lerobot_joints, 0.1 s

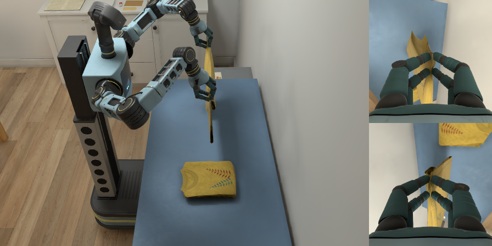R joints 126 53 -96 108 -85 89 54, 506 -205 362, 45 0 -89, -89 -1 -45, 0, tips 19 -9 129, 19 7 129, -19 8 129, -19 -9 129. L joints 118 54 -87 108 -88 94 55, 505 210 362, 45 0 -89, 89 1 45, 0, tips 19 10 129, 19 -6 128, -19 -8 129, -19 9 130. Torso joints 655. Base. Camera 462 -1359 1290, -4 73 -69, 100 3 -3
{"right_j1.pos": 125.8, "right_j2.pos": 52.7, "right_j3.pos": -96.2, "right_j4.pos": 107.8, "right_j5.pos": -84.8, "right_j6.pos": 89.1, "right_j7.pos": 54.5, "right_grip.pos": 0, "right_thumb_x.pos": 18.5, "right_thumb_y.pos": -9.0, "right_thumb_z.pos": 129.2, "right_index_x.pos": 18.6, "right_index_y.pos": 7.4, "right_index_z.pos": 128.6, "right_middle_x.pos": -18.6, "right_middle_y.pos": 8.2, "right_middle_z.pos": 129.2, "right_ring_x.pos": -18.6, "right_ring_y.pos": -8.9, "right_ring_z.pos": 129.4, "left_j1.pos": 117.9, "left_j2.pos": 53.6, "left_j3.pos": -86.7, "left_j4.pos": 108.0, "left_j5.pos": -88.4, "left_j6.pos": 93.7, "left_j7.pos": 54.8, "left_grip.pos": 0, "left_thumb_x.pos": 18.8, "left_thumb_y.pos": 10.3, "left_thumb_z.pos": 129.0, "left_index_x.pos": 18.6, "left_index_y.pos": -6.1, "left_index_z.pos": 127.6, "left_middle_x.pos": -18.6, "left_middle_y.pos": -7.8, "left_middle_z.pos": 128.9, "left_ring_x.pos": -18.6, "left_ring_y.pos": 9.5, "left_ring_z.pos": 129.8, "t1.pos": 654.9, "forward.pos": 0.0, "left.pos": 0.0, "turn_left.pos": 0.0}

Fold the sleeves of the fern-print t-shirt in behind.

{"right_j1.pos": 125.2, "right_j2.pos": 54.1, "right_j3.pos": -96.4, "right_j4.pos": 110.7, "right_j5.pos": -82.3, "right_j6.pos": 90.8, "right_j7.pos": 55.9, "right_grip.pos": 0, "right_thumb_x.pos": 18.5, "right_thumb_y.pos": 12.9, "right_thumb_z.pos": 116.3, "right_index_x.pos": 18.6, "right_index_y.pos": -24.0, "right_index_z.pos": 106.4, "right_middle_x.pos": -18.6, "right_middle_y.pos": -23.9, "right_middle_z.pos": 106.0, "right_ring_x.pos": -18.6, "right_ring_y.pos": 23.5, "right_ring_z.pos": 106.0, "left_j1.pos": 117.8, "left_j2.pos": 55.3, "left_j3.pos": -87.6, "left_j4.pos": 111.3, "left_j5.pos": -85.8, "left_j6.pos": 94.9, "left_j7.pos": 56.5, "left_grip.pos": 0, "left_thumb_x.pos": 18.7, "left_thumb_y.pos": -10.3, "left_thumb_z.pos": 117.4, "left_index_x.pos": 18.6, "left_index_y.pos": 23.1, "left_index_z.pos": 107.1, "left_middle_x.pos": -18.6, "left_middle_y.pos": 23.9, "left_middle_z.pos": 106.2, "left_ring_x.pos": -18.6, "left_ring_y.pos": -24.4, "left_ring_z.pos": 105.9, "t1.pos": 654.1, "forward.pos": 0.0, "left.pos": -0.1, "turn_left.pos": 0.0}
